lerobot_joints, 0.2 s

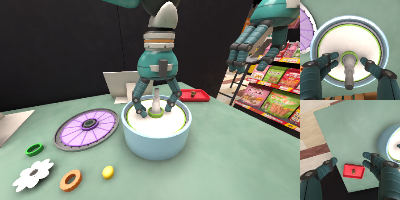R joints 72 87 -49 115 96 -92 -43, 417 -331 195, 0 0 -100, 0 100 0, 62, tips 0 -40 146, 12 39 147, -12 39 147. L joints 102 22 -84 88 -91 79 -2, 418 -77 91, 0 0 -100, 1 -100 0, 53, tips 0 34 146, 12 -35 146, -12 -36 146. Torso joints 460. Base. Head -11 30. Camera 196 -17 250, 85 -16 -50, -19 -98 0
{"right_j1.pos": 71.6, "right_j2.pos": 86.8, "right_j3.pos": -48.7, "right_j4.pos": 115.0, "right_j5.pos": 96.4, "right_j6.pos": -92.2, "right_j7.pos": -43.4, "right_grip.pos": 49, "right_thumb_x.pos": 0.0, "right_thumb_y.pos": -40.2, "right_thumb_z.pos": 145.5, "right_index_x.pos": 11.5, "right_index_y.pos": 38.8, "right_index_z.pos": 146.5, "right_middle_x.pos": -11.5, "right_middle_y.pos": 39.0, "right_middle_z.pos": 146.9, "left_j1.pos": 101.9, "left_j2.pos": 22.3, "left_j3.pos": -83.8, "left_j4.pos": 88.3, "left_j5.pos": -91.1, "left_j6.pos": 79.1, "left_j7.pos": -2.4, "left_grip.pos": 42, "left_thumb_x.pos": 0.0, "left_thumb_y.pos": 34.4, "left_thumb_z.pos": 145.7, "left_index_x.pos": 11.5, "left_index_y.pos": -35.1, "left_index_z.pos": 146.3, "left_middle_x.pos": -11.5, "left_middle_y.pos": -36.2, "left_middle_z.pos": 146.2, "t1.pos": 459.6, "forward.pos": 0.0, "left.pos": 0.0, "turn_left.pos": 0.0, "pan.pos": -10.7, "tilt.pos": 30.1}

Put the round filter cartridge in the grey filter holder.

{"right_j1.pos": 71.6, "right_j2.pos": 86.8, "right_j3.pos": -48.7, "right_j4.pos": 115.0, "right_j5.pos": 96.4, "right_j6.pos": -92.2, "right_j7.pos": -43.4, "right_grip.pos": 50, "right_thumb_x.pos": 0.0, "right_thumb_y.pos": -40.4, "right_thumb_z.pos": 145.5, "right_index_x.pos": 11.5, "right_index_y.pos": 39.1, "right_index_z.pos": 146.6, "right_middle_x.pos": -11.5, "right_middle_y.pos": 39.8, "right_middle_z.pos": 146.9, "left_j1.pos": 102.2, "left_j2.pos": 22.5, "left_j3.pos": -83.6, "left_j4.pos": 88.5, "left_j5.pos": -90.8, "left_j6.pos": 79.4, "left_j7.pos": -2.3, "left_grip.pos": 44, "left_thumb_x.pos": 0.0, "left_thumb_y.pos": 35.2, "left_thumb_z.pos": 145.7, "left_index_x.pos": 11.5, "left_index_y.pos": -36.5, "left_index_z.pos": 146.4, "left_middle_x.pos": -11.5, "left_middle_y.pos": -38.0, "left_middle_z.pos": 146.3, "t1.pos": 459.6, "forward.pos": 0.0, "left.pos": -0.2, "turn_left.pos": 0.0, "pan.pos": -10.5, "tilt.pos": 30.0}
